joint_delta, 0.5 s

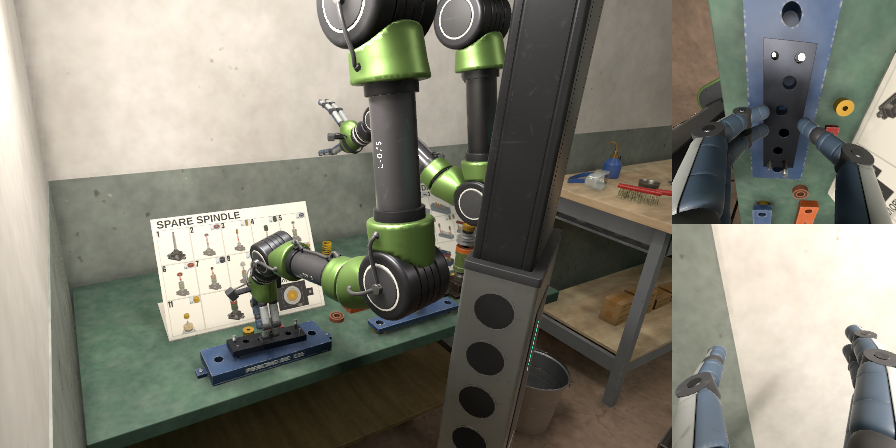R joints 17 -20 139 -1 -66 1, 513 -353 1236, 95 -30 4, -4 2 100, 126, tips 0 -75 146, 12 74 147, -12 74 147. L joints -18 -20 102 12 -42 162, 371 108 856, 0 -1 -100, 87 -50 1, 31, tips 0 24 146, 12 -24 147, -12 -24 147. Torso joints 790. Base. Camera -227 832 1489, 47 -81 -37, -86 -51 4

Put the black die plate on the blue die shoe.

Rt500500500i500500500m500500500 L569520486558476406469t500478493i500519495m500519495 B500500500
